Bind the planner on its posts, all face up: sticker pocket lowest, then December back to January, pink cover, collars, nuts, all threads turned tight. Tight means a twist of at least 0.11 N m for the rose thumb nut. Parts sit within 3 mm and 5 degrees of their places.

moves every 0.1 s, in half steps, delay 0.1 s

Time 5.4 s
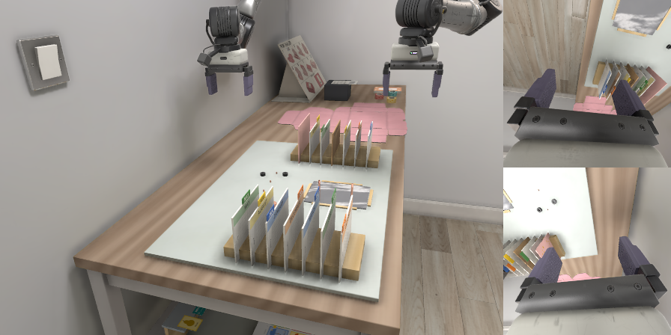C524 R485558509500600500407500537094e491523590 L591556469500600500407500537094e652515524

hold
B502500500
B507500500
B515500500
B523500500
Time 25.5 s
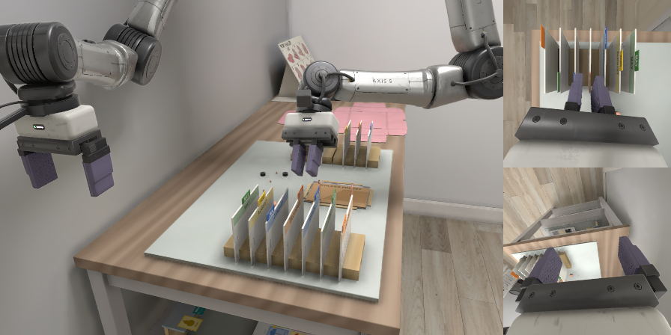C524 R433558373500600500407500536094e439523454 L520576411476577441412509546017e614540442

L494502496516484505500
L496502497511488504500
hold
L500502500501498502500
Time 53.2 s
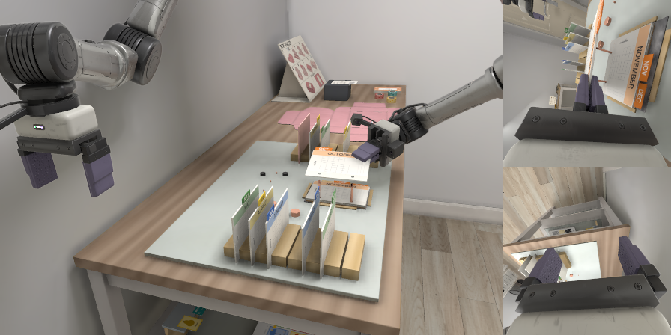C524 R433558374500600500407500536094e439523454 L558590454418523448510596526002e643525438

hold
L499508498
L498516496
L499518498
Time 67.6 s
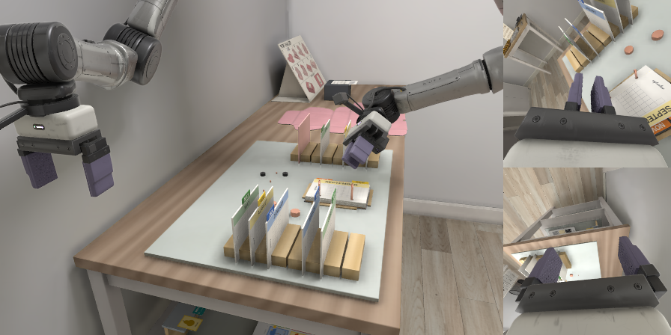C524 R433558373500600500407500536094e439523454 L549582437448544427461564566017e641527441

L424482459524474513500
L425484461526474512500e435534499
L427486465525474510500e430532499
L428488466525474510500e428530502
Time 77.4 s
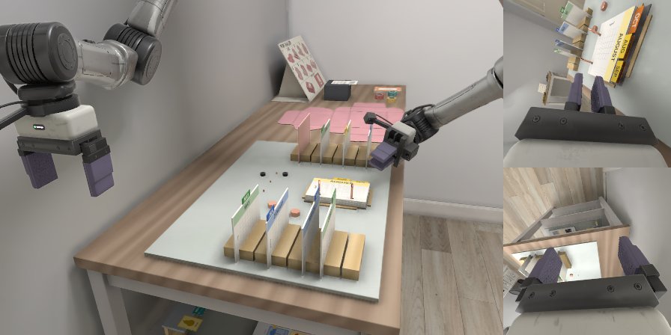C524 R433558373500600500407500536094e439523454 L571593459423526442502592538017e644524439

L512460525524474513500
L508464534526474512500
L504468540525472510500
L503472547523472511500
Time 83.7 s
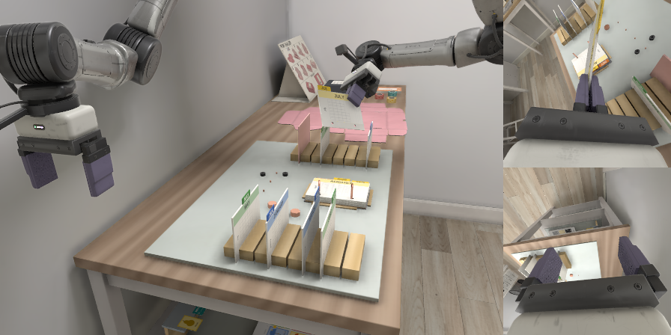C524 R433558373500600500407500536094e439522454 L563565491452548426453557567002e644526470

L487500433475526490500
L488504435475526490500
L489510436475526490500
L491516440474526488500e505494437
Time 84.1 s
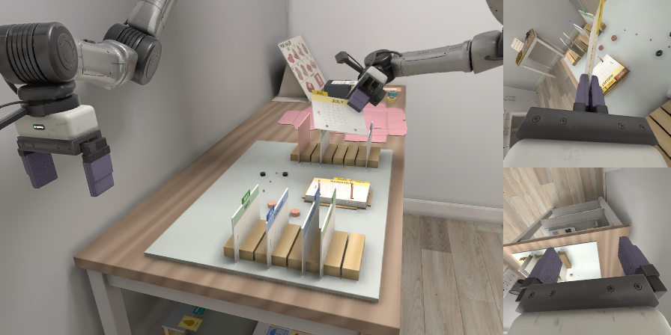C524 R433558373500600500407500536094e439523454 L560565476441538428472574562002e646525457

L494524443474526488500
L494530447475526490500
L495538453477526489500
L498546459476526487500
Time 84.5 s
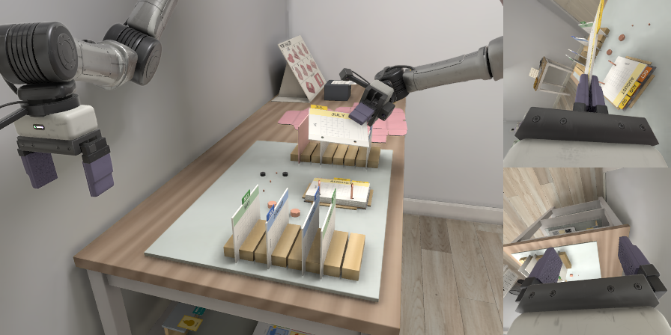C524 R433558373500600500407500536094e439523454 L558570463430529435490586549002e647524444

L501552466474526488500
L503556474477524489500
L501552484482520491500
L500546491488514493500
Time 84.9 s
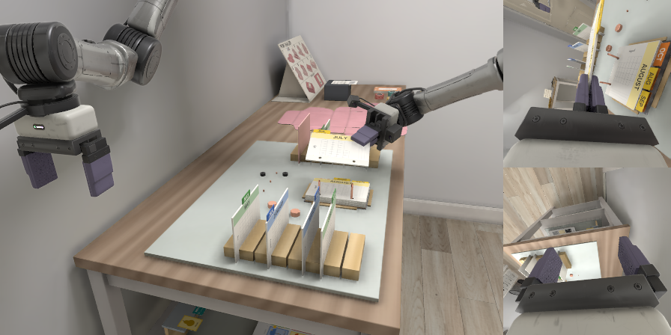C524 R433558373500600500407500536094e439523454 L558581455421524444506594533002e645523437

L502538495494506496500
L502530499e481512498
L500516500
hold
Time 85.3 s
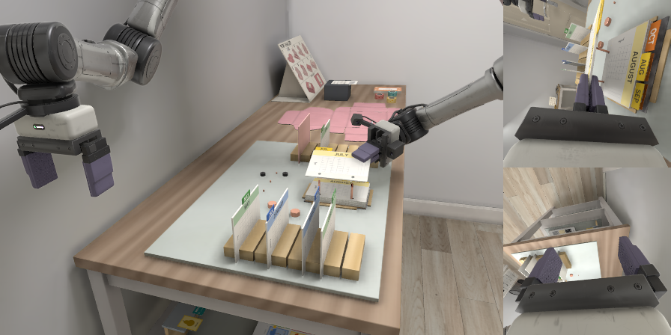C524 R433558373500600500407500536094e439523454 L558590454418523448510596526002e642526436

L500502500
hold
hold
L500506500
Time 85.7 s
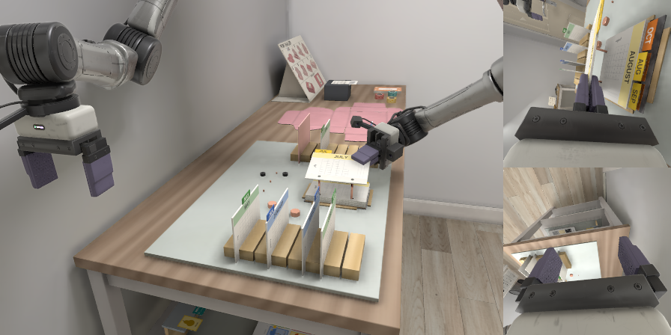C524 R433558373500600500407500536094e439523454 L558590454418523448510596527002e641526436

L502512499
L500514500
L500516500
L500526500
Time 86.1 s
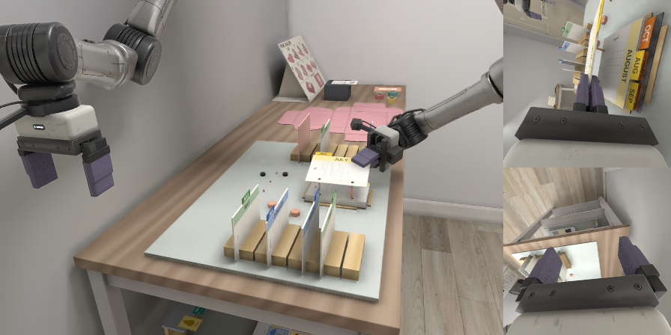C524 R433558373500600500407500536094e439523454 L558593454418523448510596527002e640527436

L500532500
L500528500
L500520500
L500512500
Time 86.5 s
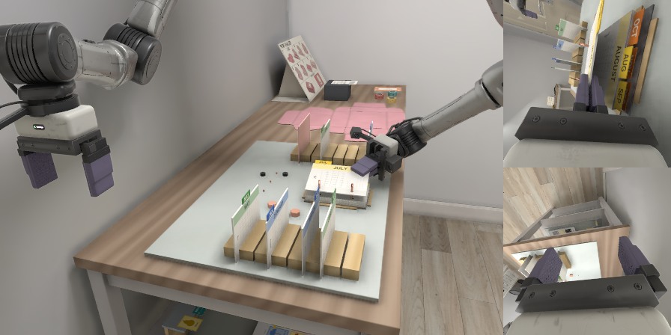C524 R433558373500600500407500536094e439523454 L558598454418523448510596526002e637529438

hold
hold
hold
L500500500498500501515
hold
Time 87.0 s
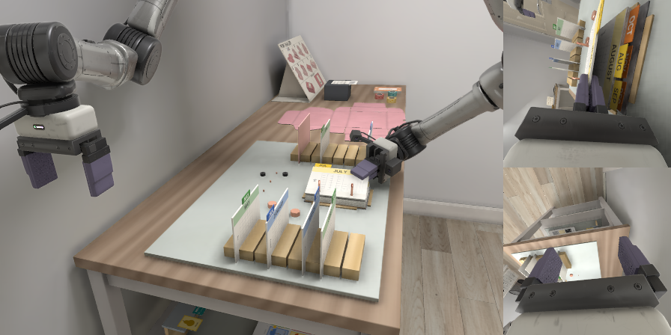C524 R433558373500600500407500536094e439523454 L558600454418523448510596527002e636530438

L500500500500500500500
hold
hold
hold
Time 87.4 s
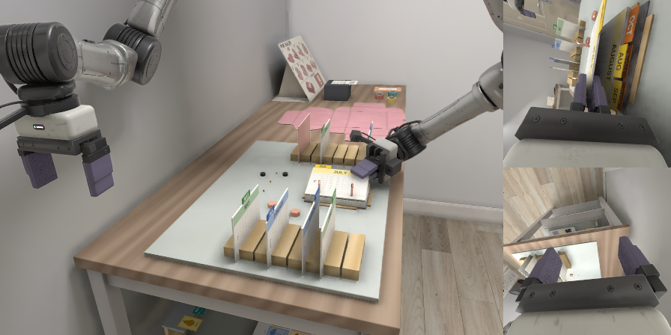C524 R433558373500600500407500536094e439523454 L558600454418523448510596526012e636530438

hold
hold
L510500506
L527500518
L541498524503498501500
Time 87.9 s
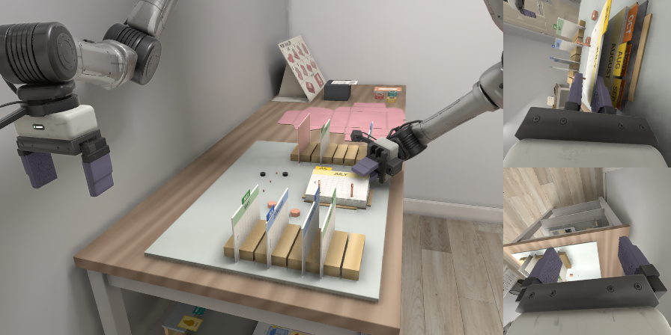C524 R433558373500600500407500536094e439523454 L559600455418523448510596526017e636530439

L547494524505496502500
L539490512512488505500
L522484494520480508500
L506480479523474511500
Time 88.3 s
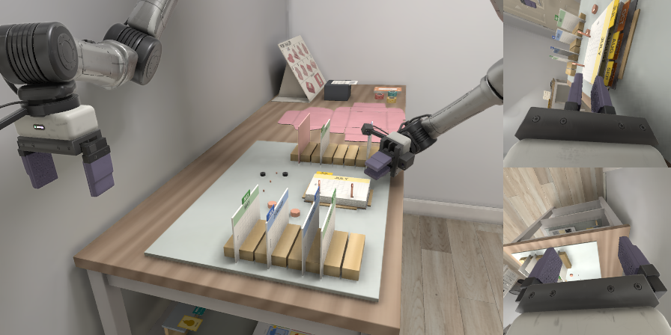C524 R433558373500600500407500536094e439523454 L568598458421524444506594533017e641528441

L498478470523474511500
L493478468525474510500
L488476461526474512500
L482476458526474512500e505492484
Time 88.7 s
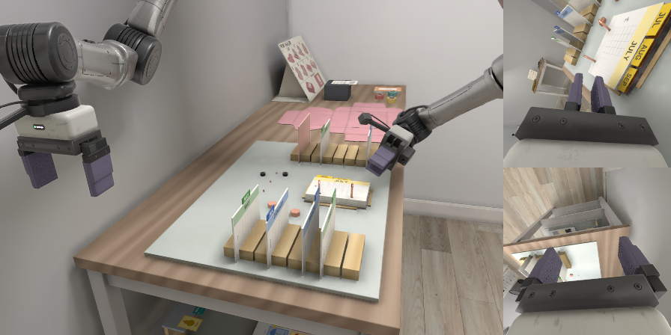C524 R433558373500600500407500536094e439523454 L568593452431530434490586550017e644525441

L477476453524474513500e500496482
L472476451523474511500e499496485
L468476449525474510500e497498486
L467476447526474512500e495500485
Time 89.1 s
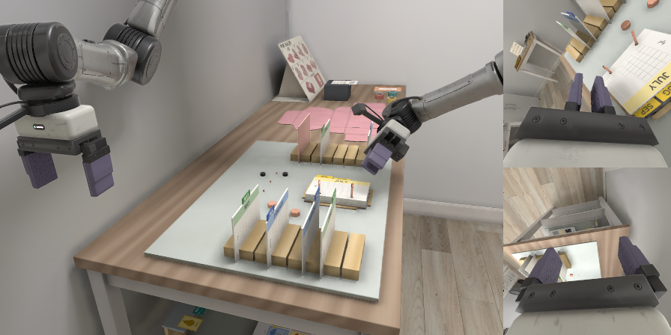C524 R433558373500600500407500536094e439523454 L562588442442538428472574562017e645524438

L465476446524474513500
L463478447523474511500
L461480448525474510500
L459480449526474512500
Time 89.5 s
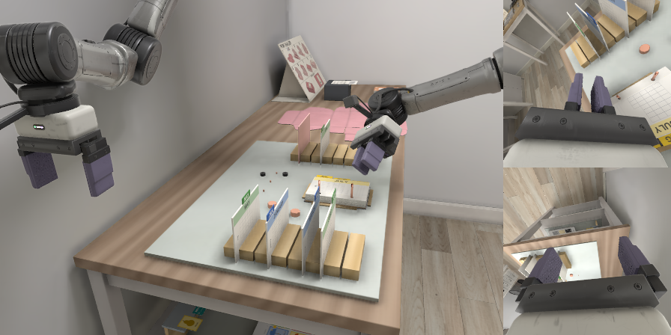C524 R433558373500600500407500536094e439523454 L554583430453547426453558567017e643524434

L459480449526474512500e474510479
L459482449523474511500
L460484451523474511500
L464486458526474512500
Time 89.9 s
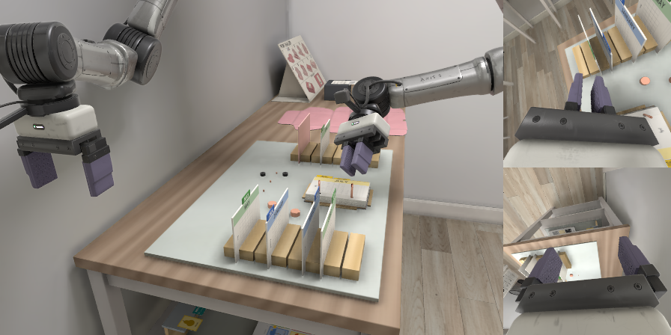C524 R433558373500600500407500536094e439522454 L546579420462557427437542566017e638526431

L467486460526474512500
L468488462525474510500
L472492465525474510500e470512484
L475494472526474512500e472510485
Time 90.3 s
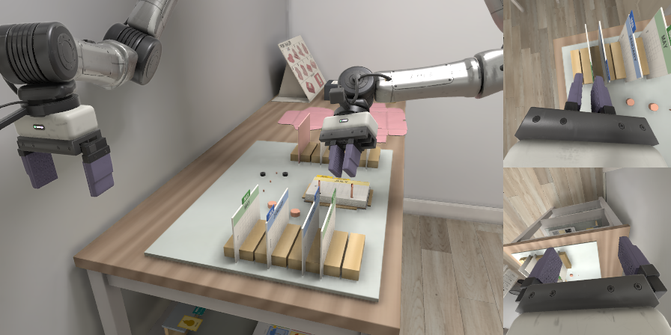C524 R433558373500600500407500536094e439523454 L538576410472569434420522557017e631530429

L480496478523474511500
L486500485522476509500
L491502491520480510500
L496502495515484508500
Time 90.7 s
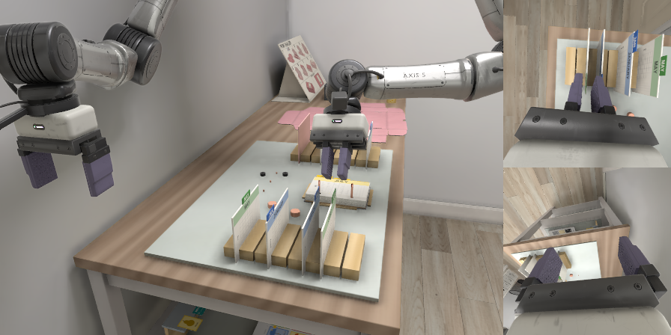C524 R433558374500600500407500536094e439523454 L533576405478579442410506543017e626532427

L499502498512488505500
hold
L499500498503498501500
hold
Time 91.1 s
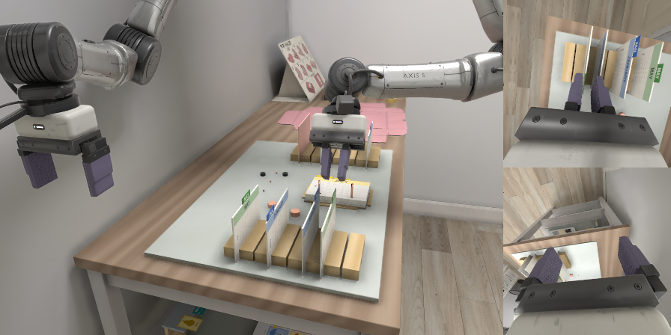C524 R433558373500600500407500536094e439523454 L533576405479582446407500537017e625533428

hold
hold
L500518500
L500540500
L501560502e493506508
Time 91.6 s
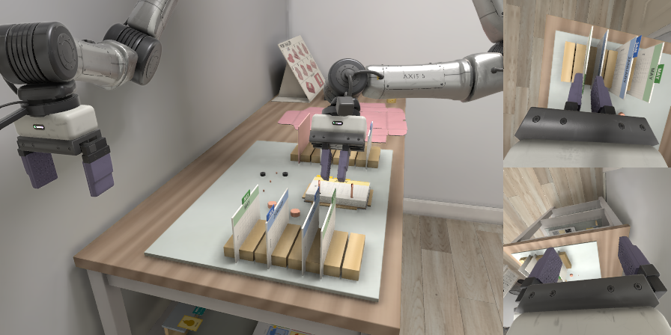C524 R433558373500600500407500536094e439523454 L533578405479582447407500536017e624533428

L501568502e490506507
L500556500
L500536500500500500482
L500518500
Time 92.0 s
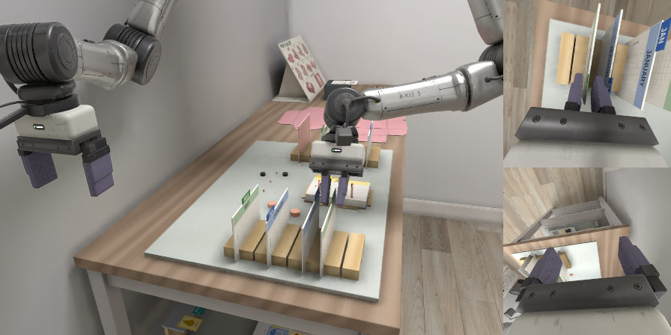C524 R433558373500600500407500536094e439523454 L533591405479582447407500536017e622534430

L501506502
hold
L500500500
hold
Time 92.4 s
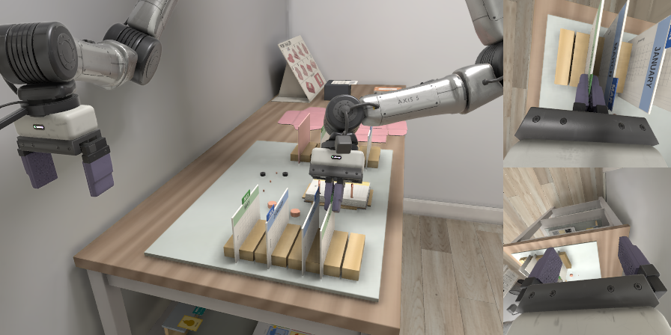C524 R433558373500600500407500536094e439523454 L533593405479582446407500536003e622535431

hold
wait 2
L500478500
L500454500498502501500
L502438504492508497500
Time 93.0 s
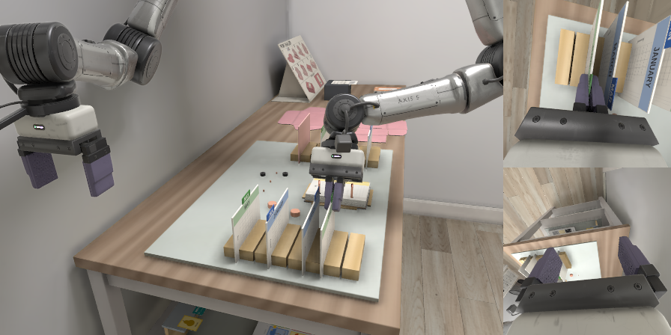C524 R433558374500600500407500536094e439523454 L533591405479582447407500536002e622535431

L504434509483516493500e515488486
L508442516477522489500e517486485
L512454521474526488500
L516466523474526488500
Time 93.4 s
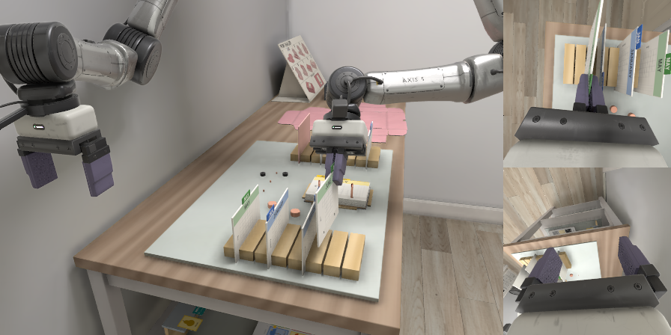C524 R433558373500600500407500536094e439522454 L534578407476577440412509546002e626532428

L518472527475526490500
L520478532475526490500
L524482535474526488500
L525488537474526488500
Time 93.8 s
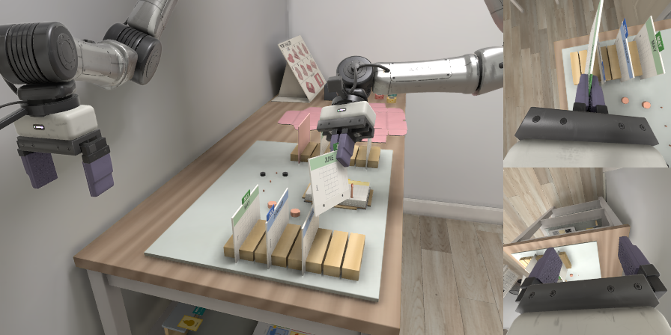C524 R433558373500600500407500536094e439522454 L538571413469566432424526559002e632529428

L527494538476526487500e528486502
L528498540477526489500e526486503
L528502540475526490500e526486507
L528508544474526488500e523486511
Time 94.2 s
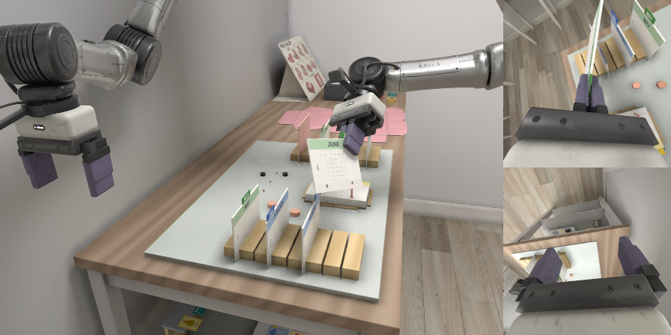C524 R433558373500600500407500536094e439523454 L544569421461556427440544566002e638526429

L528510544474526488500e522486509
L528514544475526490500
L527516542474526488500
L526518543474526488500
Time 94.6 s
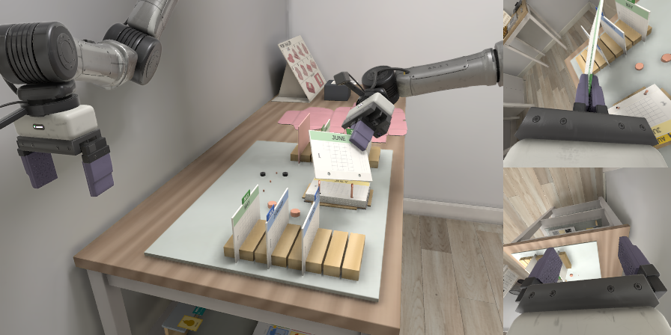C524 R433558373500600500407500536094e439523454 L550571431450545426458562566002e643523432

L523520542477526489500
L522522540477526489500
L521522539474526488500
L518524538474526488500e497502499
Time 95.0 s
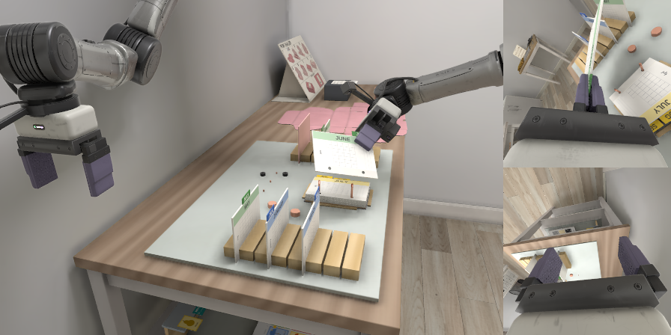C524 R433558373500600500407500536094e439523454 L556576440439536429476577559002e646522434

L513524536476526487500
L508524530474526488500
L505524529475526490500
L500522527477526489500
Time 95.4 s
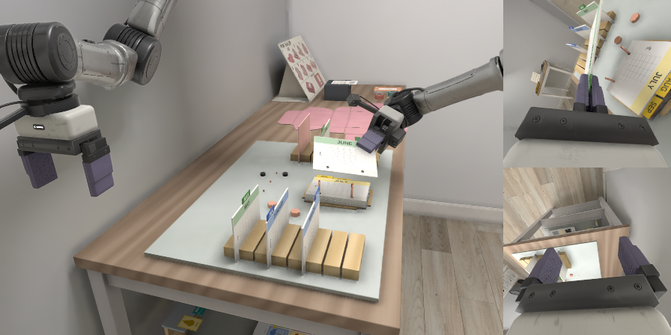C524 R433558373500600500407500536094e439523454 L559581448428528436494589546002e645523434

L495520522477524489500
L495520516480520492500
L495520512488514493500
L498524505494508496500
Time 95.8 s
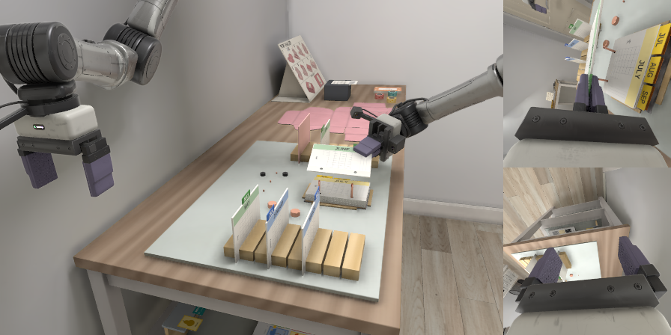C524 R433558373500600500407500536094e439523454 L559586453419523446508595529002e643524434

L499526503
L500518500
hold
hold
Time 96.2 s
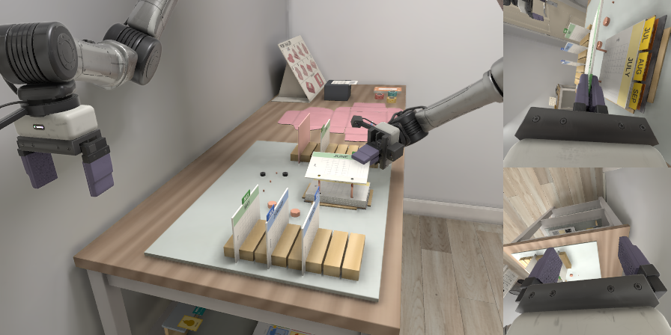C524 R433558374500600500407500536094e439523454 L558590454418523448510596526002e640526435

hold
L498508501
L500516500501500497500
L500524500
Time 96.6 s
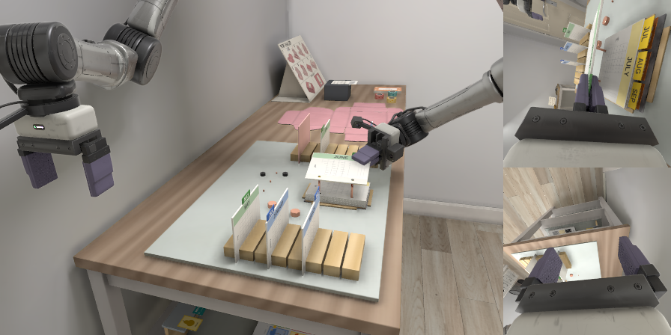C524 R433558373500600500407500536094e439523454 L558591454418523448510596526002e640526435

L500528500
L498530501
L500528500
L500516500
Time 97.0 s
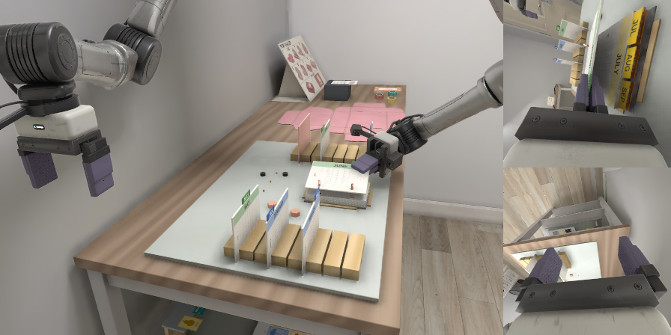C524 R433558373500600500407500536094e439523454 L558597454418524448511596527002e637529437

hold
hold
L500500500500500500515
hold
hold
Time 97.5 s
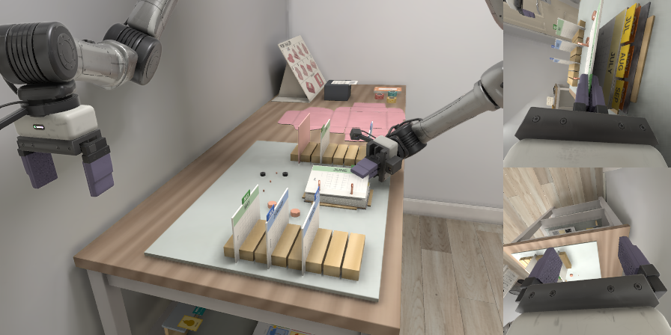C524 R433558373500600500407500536094e439523454 L558599454418524448511596527002e636529437

hold
hold
hold
L503500501
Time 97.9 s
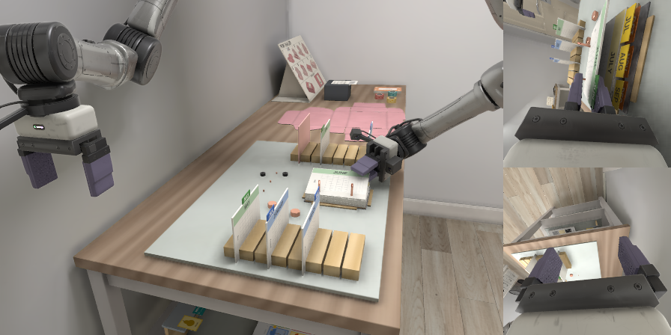C524 R433558373500600500407500536094e439523454 L558599454418524448511596527017e636529437

L519500511
L536500523
L551498531501498502500e515494513
L554496529504494503500e517492512
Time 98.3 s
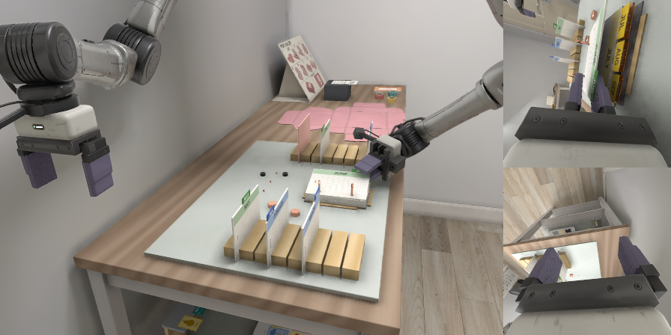C524 R433558373500600500407500536094e439523454 L562599456418524448511596527017e638529438

L538490506512486505500
L518482482520478510500
L500480469525474510500
L488478466526474512500
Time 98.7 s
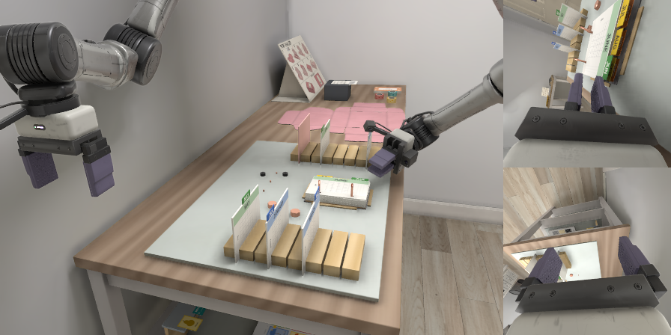C524 R433558374500600500407500536094e439523454 L570597458423525442504593536017e642527440

L476476465526474512500
L466476463526474512500
L455476462526474512500
L446478462523472511500
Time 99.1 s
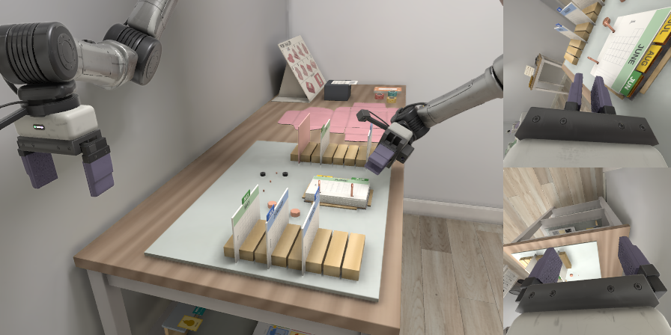C524 R433558373500600500407500536094e439523454 L566592450433532433487584553017e643525438

L439478461523472511500
L431476460526474512500e470518493
L426476458526474512500e462522490
L422478460524474513500e455526495
